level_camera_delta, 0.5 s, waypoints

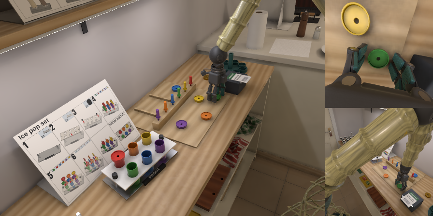R 224 730 1116, 0 100 0, 65 1 76, 69. Base. Camera 1616, -5 58 82, 100 8 0

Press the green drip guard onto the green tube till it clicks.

R500500500500500500471 B500500500
